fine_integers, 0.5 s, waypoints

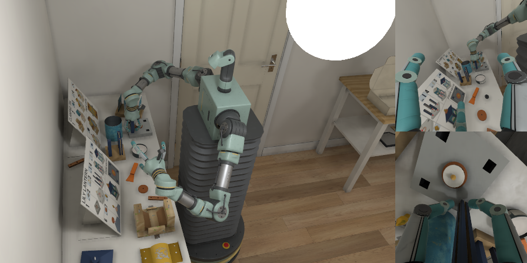R 438 -330 59, 0 -3 -100, -5 100 -3, 32, tips 0 -24 147, 21 12 147, -21 12 147. L 440 204 368, 17 -98 -7, -96 -18 22, 142, tips 0 82 147, 71 -41 147, -71 -41 147. Base. Camera 625 1348 1491, -26 -72 -65, -96 27 9
43821,-32952,5867,-787,31403,-447,3207,0,-2361,14672,2104,1209,14669,-2113,1183,14652,44048,20392,36791,14712,-9874,11377,14210,0,8201,14657,7110,-4103,14653,-7109,-4105,14653,0,0,0

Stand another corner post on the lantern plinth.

43963,-32955,13771,-785,31400,-458,3263,0,-2439,14667,2169,1235,14601,-2093,1185,14656,44061,20392,36787,14710,-9874,11378,14210,0,8202,14656,7111,-4103,14652,-7110,-4106,14652,-3,-3,1
